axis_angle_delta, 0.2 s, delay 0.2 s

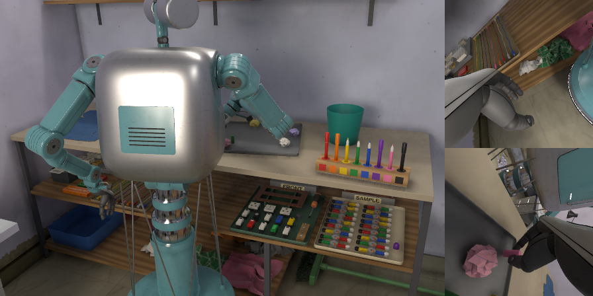R 390 -73 802, 23 45 -87, -89 46 0, 3, tips 15 33 124, 16 58 125, 6 44 69. L 111 323 564, -26 0 -97, -97 0 26, 46, tips 15 -16 124, 21 -77 125, 4 -77 125. Base. Camera -1258 -467 1456, 91 19 -38, 19 -98 -4

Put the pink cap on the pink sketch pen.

right position: -0.2 -0.4 7.5; rotation: -0.01 -0.01 -1.00 6.9; gripper: 0.0; thumb: 0.1 1.0 -0.3; index: 0.1 -0.9 -0.3; middle: 0.0 0.0 -0.4
left gripper: 4.6; thumb: 0.0 0.0 0.0; index: 0.0 0.0 0.0; middle: 0.0 0.0 0.0
